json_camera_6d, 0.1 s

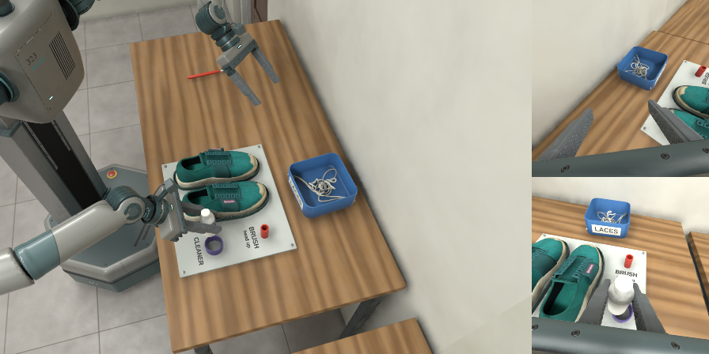R -140 120 1113, 67 22 71, 30 79 -53, 38. L 0 -267 1276, 60 71 38, -52 70 -49, 104. Base. Camera 1114, 1 -56 -83
{"right": {"position": [-0.140, 0.120, 1.113], "rotation": [0.680, -0.571, -0.459, 0.303, 0.790, -0.533], "gripper": 0.038}, "left": {"position": [0.000, -0.267, 1.276], "rotation": [0.612, -0.092, -0.786, -0.519, 0.703, -0.486], "gripper": 0.104}, "base": [0.000, 0.000, 0.000]}

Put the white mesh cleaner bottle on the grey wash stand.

{"right": {"position": [-0.136, 0.152, 1.132], "rotation": [0.690, -0.554, -0.466, 0.271, 0.794, -0.544], "gripper": 0.036}, "left": {"position": [0.000, -0.267, 1.276], "rotation": [0.612, -0.093, -0.785, -0.519, 0.702, -0.487], "gripper": 0.104}, "base": [0.000, 0.000, 0.000]}
